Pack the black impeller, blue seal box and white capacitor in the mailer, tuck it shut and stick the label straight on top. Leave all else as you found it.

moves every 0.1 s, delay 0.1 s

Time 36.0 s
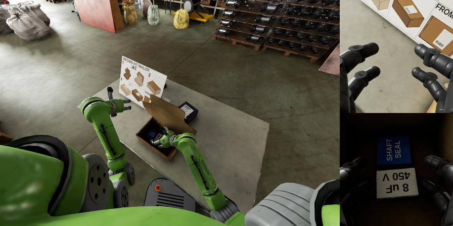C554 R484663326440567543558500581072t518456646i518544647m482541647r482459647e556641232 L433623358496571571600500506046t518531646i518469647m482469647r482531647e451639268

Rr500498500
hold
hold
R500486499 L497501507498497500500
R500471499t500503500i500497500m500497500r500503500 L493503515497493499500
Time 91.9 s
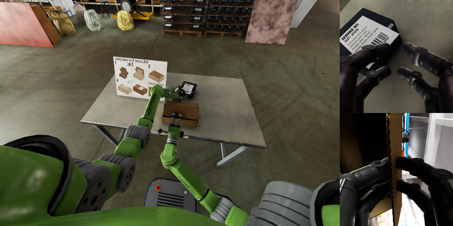C554 R514635351518483597497401483000t519493645i518505644m482505645r482492646e557642235 L528654408572554543530532410014t519515647i518485646m482485647r482509646e467617306

R504508514497500500500t500502499i500500501m500500501r500502499 L500505496500500500500r500510501
R503509508490500501500t500501499i500501501m500501501r500502499 Lr500511501
R503509504486501501500t500501498m500501500r500501498 L499505496
R503507503485501502500t500501498i500498499m500499499r500500498 Lr500510502
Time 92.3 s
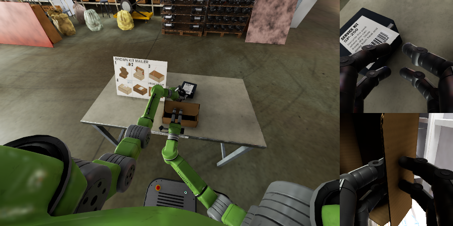C554 R515637355518487597498401487007t519489646i518512647m482511647r482490647e555642237 L529654408572554543530531410014t519515647i518485646m482485647r482514646e467617305

R503507503484500503500t500501498i500497498m500498498r500500498
R503508503482501503500t500494499i500504498m500506498r500492498
R503509504481501503500t500487499i500510499m500512498r500485498
R502508504482501503500t500479499i500516499m500518498r500479498
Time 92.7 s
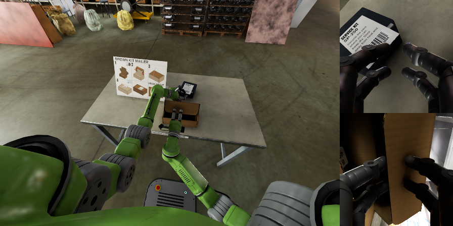C554 R515639356518508598502400508022t519482646i518521646m482519647r482482647e554641237 L528654408572554543530531410014t519515647i518485646m482485647r482516647e467617305

R501504501483501503500t500478500i500519499m500520499r500479499
R500498495482501503500t500490501i500518500m500512501r500488501 Lr500504500
R499492489479500504500i500512500m500504501r500496501
R498487486477500504500 Lr500502500
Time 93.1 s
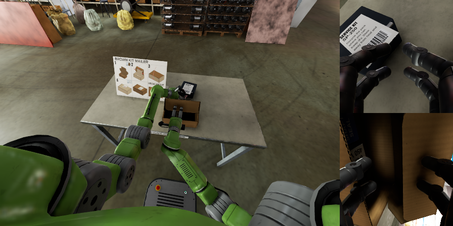C554 R515641354518534592506406533064t519462646i518542645m482537646r482462646e552639239 L528654407572555543530531410014t519515647i518485646m482485647r482519647e467617304

R497483485476500504500i500498500 Lr500501500
R497480486476500505500t500501500i500493501
R497477488476500504500i500492501 Lr500499500
R499470492481500503500m500498500
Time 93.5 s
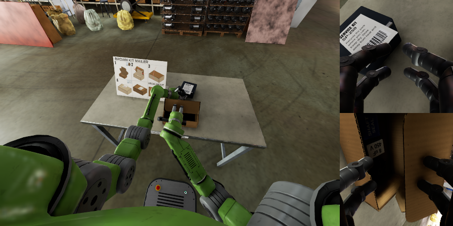C554 R514634348514563576512423562061t519463646i518541646m482537647r482463646e547634246 L528654407572554543530531410014t519515647i518485646m482485647r482519647e467617304

R500462498488500502500 Lr500498500
R501458504492500501500m500499500
R503458508 Lr500498500
R504467516498500500500e487481529 Le500500500
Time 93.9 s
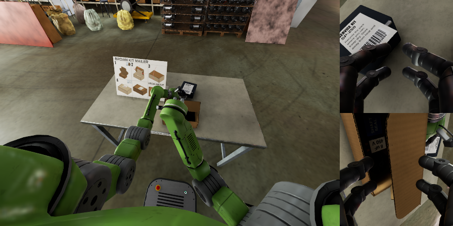C554 R514619348512575565514434574057t519464646i518537646m482536647r482463646e539623258 L528655406572554543530531410014t519515647i518485646m482485647r482517647e467618304

R506481528
R506492527 Lr500499500
R504497513
R501499501500500501500
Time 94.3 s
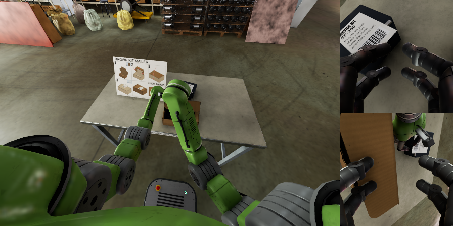C554 R516611358512577563514436575057t519464646i518537646m482536647r482463646e535617269 L528655406572555543530531410014t519515647i518485646m482485647r482515647e467618303

hold
hold
hold
hold
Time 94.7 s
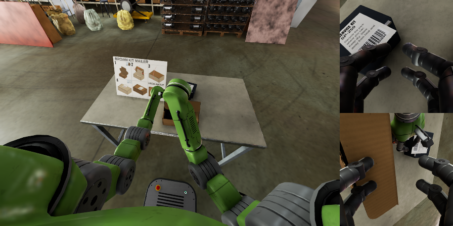C554 R516611358512577563514436575057t519464646i518537646m482536647r482463646e535616270 L528655406572554543530531410014t519515647i518485646m482485647r482515647e467618303

R500509496500497500500
R500519493499494500500
R501523492498495500500
R501524493497498500500
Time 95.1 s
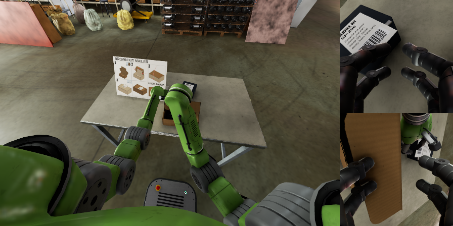C554 R515617356508577563510437577056t519464646i518537646m482536647r482463646e537619267 L528655406572554543530531410014t519515647i518485646m482485647r482515647e467618303

R500524497494500501500
R500524502492500501500
R501524504492500501500
R501525504492500501500
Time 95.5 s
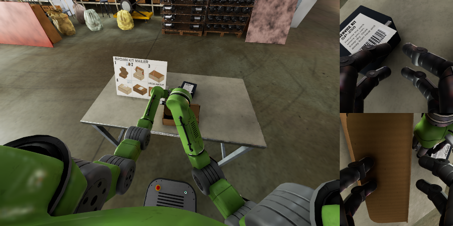C554 R515627356507583555510444582057t519464646i518537646m482536647r482464646e539621266 L528655406572554543530532410014t519515647i518485646m482485647r482515647e467618303

R501524507491500501500
R502522509491500501500
R502521508495500501500
R501520505
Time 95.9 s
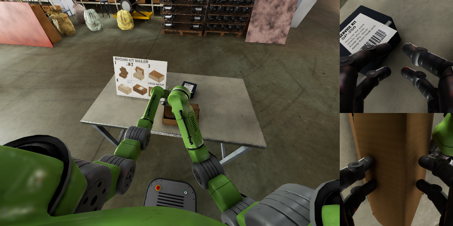C554 R516638359506590544511456589057t519463646i518537646m482536647r482463646e539620270 L528655406572554543530532410014t519515647i518485646m482485647r482515647e467618303

R501519501502500500500
R500516498504500500500r500501500
R500510497504500500500
Rm500501500r500502500
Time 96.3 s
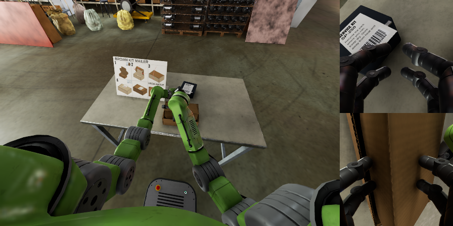C554 R516645359506589546511454588058t519462646i518537646m482537647r482462646e540623268 L528655406572554543530532410014t519515647i518485646m482485647r482514647e467618303

Rt499502500m500499500 Lr500501500
Rt500503500i500496500m500495500r500505500
Rt500504500i500495500
R500500498497500500500t500501500i500498500m500498500r500502500 Lr500502500
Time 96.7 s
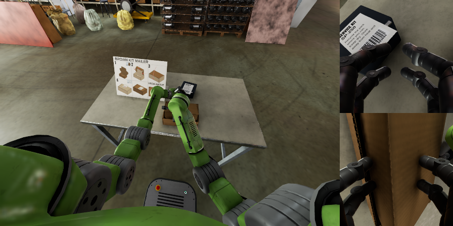C554 R516646359506588547511453587058t518463647i518537646m482537647r482463647e540624266 L528655406572554543530532410014t519515647i518485646m482485647r482514647e467618304

R500500496495500500500t500499500i500501500m500501500r500499500
R500499495494500501500t500498500i500502500m500502500r500497500
R500498494494500501500t500497500i500502500m500502500r500497500
R501498494494499501500t500497500i500502500m500502500r500497500
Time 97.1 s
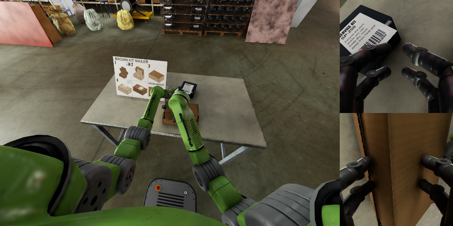C554 R516646358505591541511459591062t518461647i518540647m482540647r482461647e540622268 L528655406572554543530531410014t519515647i518485646m482485647r482516647e467618303

R501499494495500500500t500494500i500505500m500505500r500494500 Lr500499500
R500502495498500500500t500493500i500508500m500507500r500493500
R500506494i500507500m500507500
R500511494504500500500i500505500
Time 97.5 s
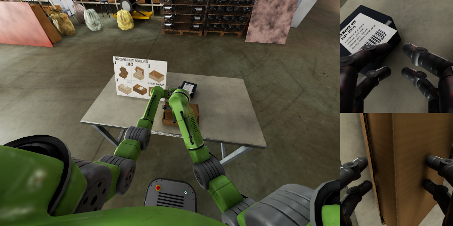C554 R516646356504593536511463592076t518455647i518547647m482547647r482455647e540621269 L528655406572554543530532410014t519515647i518485646m482485647r482515647e467618303

R500516495507500499500m500502500
R500518496509500499500m500499500
R500518496508500499500i500498500m500498500
R500515497506500499500m500497500
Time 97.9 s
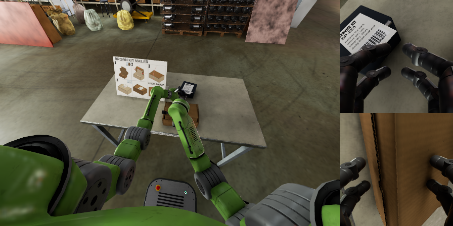C554 R516652354505589546511454588082t518453647i518551646m482551646r482453647e542626262 L528655406572554543530532410014t519515647i518485646m482485647r482515647e467618303

R500511498505500499500i500497500m500496500
R500510498504500499500i500496500
R501508499503500500500m500495501
Ri500495501
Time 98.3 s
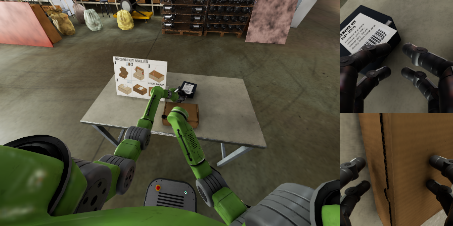C554 R516656354507585552510447584081t518453647i518550646m482550646r482453647e543630257 L528655406572554543530532410014t519515647i518485646m482485647r482515647e467618303

R500498498m500495501
R500485495i500495501m500495500
R500471494m500495500
R501465495499500501500i500499500m500499500e496493510 L501499495e500498501
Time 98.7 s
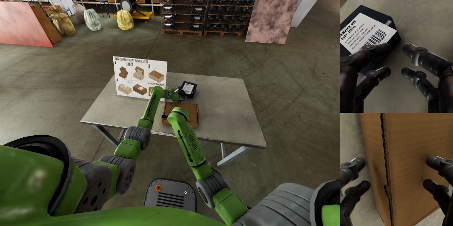C554 R516653353506585553510447584077t518453647i518546647m482546647r482453647e544630256 L528655406572554543530532410014t519515647i518485646m482485647r482515647e467618303

R504467497498499503500t500501500i500498500m500497500r500503500 L502499490
R515476505496499509500t500507500i500493500m500493500r500508500 L502500488
R526485512492498516500t500512500i500489500m500488500r500512500 L502499489
R533490517490497520500t500511500i500488500m500488500r500512500 L503499490
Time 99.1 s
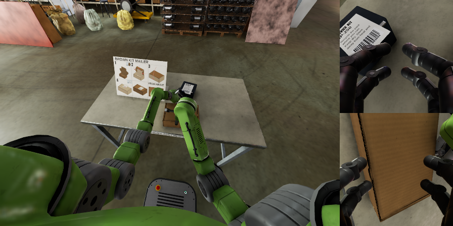C554 R520641354497587549514452587069t518457647i518542647m482541647r482458647e544627260 L529655403572554543530532410014t519515647i518485646m482485647r482515647e467619301

R536493520490496522500t500512500i500488500m500488500r500512500 L503499491
R537494521490496522500t500512500i500487500m500488500r500512500 L503492498501500501500
R537494520490496522500t500512500i500487500m500488500r500512500 L502484506504500503500t500503500i500498500m500497500r500503500
R536495519490497523500t500513500i500487500m500487500r500512500 L502484508509501507500t500505500i500495500m500495500r500505500
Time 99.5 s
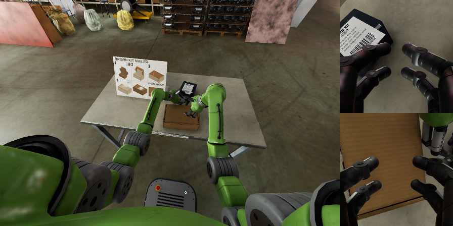C554 R534638362466588533521472594039t518472647i518527647m482526647r482472647e552620271 L529653401571554544530533411014t519515647i518485646m482485647r482515647e466620298

R536495520490497523500t500513500i500488500m500488500r500512500 L502491506514501512500
R536494520490496522500t500506500i500493500m500494500r500505500 L502495504517501515500
R533495518491496520500t500505500i500495500m500496500r500506500 L502497503519501516500
R520497510495499513500t500503499i500495498m500495499r500504499 L502498503519501517500
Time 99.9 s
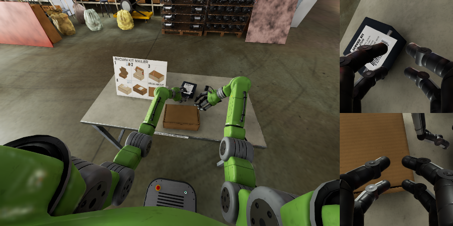C554 R549636371437575517521495598014t518485647i518515647m482515647r482483647e566609286 L530649404562556555520556420023t519520647i518480646m482480647r482519647e468620296

R506498502t500507498i500490496m500490497r500509497 L502498503520501517500
R498499498500500500500t500501499i500498499m500498499r500502499 L501498502520502517500
Rt500499501i500503501m500502501r500500501 L500498502520501517500
Ri500505502 L501499503520501517500
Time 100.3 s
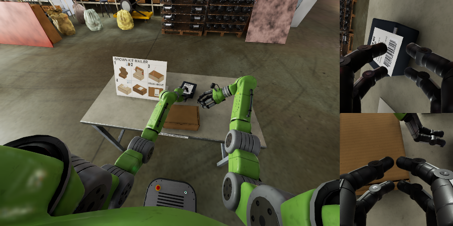C554 R552635372430570514520500598004t518489646i518509645m482509645r482489645e571604291 L531649407549552570500580440024t519520647i518480647m482480647r482520647e471623292

Rm500503501 L502501503518501516500
R500500499 L502500502512501510500
hold
hold
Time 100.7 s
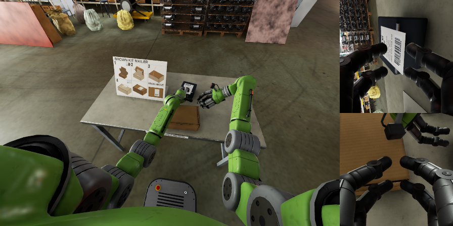C554 R552636372431571514520500598009t518487647i518513647m482513647r482487647e571604291 L531649408542545579483589459024t519520647i518480647m482480647r482520647e472626288

hold
hold
L499499500
R498499500 L497499500
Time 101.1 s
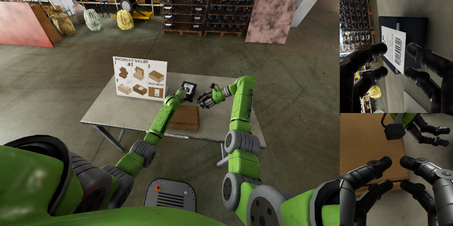C554 R552636372431571514520500598009t518487647i518513647m482513647r482487647e571604291 L531649408542544579483590459024t519520647i518480647m482480647r482520647e472626288

L497499500
hold
hold
hold
L501507505498500501500
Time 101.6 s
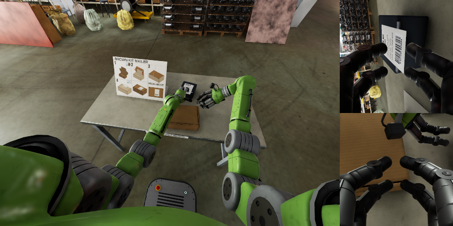C554 R552636373431571514520500598009t518487647i518513647m482513647r482487647e571604291 L531649408542544579483590459024t519520647i518480647m482480647r482520647e472626288

L503514511497500501500t500497500i500503500m500503500r500497500
L505515514t500495500i500505500m500505500r500495500
L505511514501501500500t500495500m500505500r500495500
L503505509t500495500i500505500m500505500r500495500
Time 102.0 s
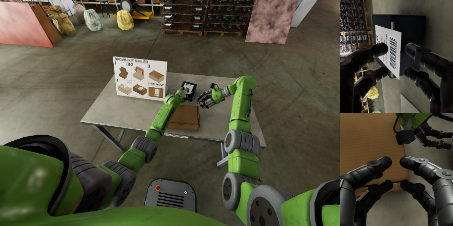C554 R552636373431571514520500598009t518487647i518513647m482513647r482487647e571604291 L532654413541547578483588456019t519517647i518482647m482482647r482518647e474624293

L500501502501500499500t500495500i500505500m500506500r500495500
L500499500t500495500i500505500m500505500r500495500
L500498500501500500500t500495500i500505500m500506500r500495500
L500498501502500500500t500495500i500505500m500506500r500495500
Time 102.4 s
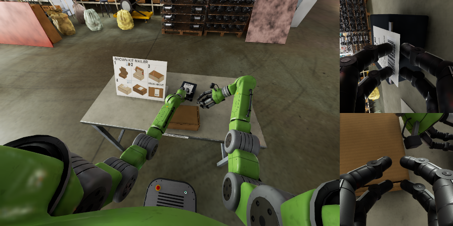C554 R552636372431571514520500598009t518487647i518513647m482513647r482487647e571604291 L533655415542545579483589458007t519511647i518488647m482488647r482512647e475623295

Lt500495500i500505500m500506500r500495500
L500500500t499499500i500502500m500501500r500495500
Lt499489495i500515493m500516492r500486493
Lt500479487i500529482m500530480r500472482
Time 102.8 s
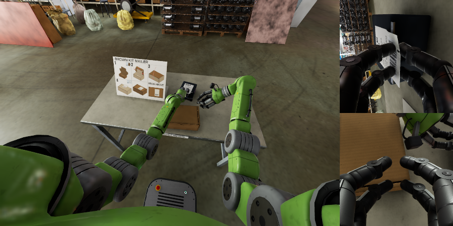C554 R552636373431571514520500598009t518487647i518513647m482513647r482487647e571604291 L533655416542544579483590459000t519508648i518491647m482492648r482508647e475623296

Lt500472481i500537472m500540470r500463472
L499501499500500499500t500474483i500536474r500465474
L499495499503500498500m500538473
L499488500506500497500i500534476r500467476
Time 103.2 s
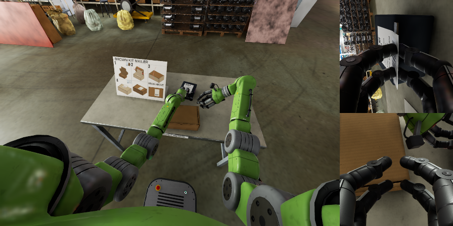C554 R552636373431571514520500598009t518487647i518513647m482513647r482487647e571604291 L533654417542543580484590460000t519505645i518494645m482494646r482504645e475623296

L500480501508500497500
L501475502508499497500
L500473497507497498500
L497475490506495499500
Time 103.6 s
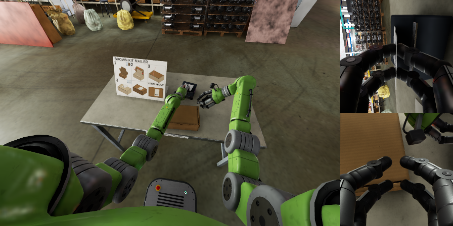C554 R552636372431571514520500598009t518487647i518513647m482513647r482487647e571604291 L534646417543533584488594469000t519504645i518494645m482495645r482504645e475624294

L494478479506493499500
L492483468506491500500
L490490459505492500500
L490496453504494499500
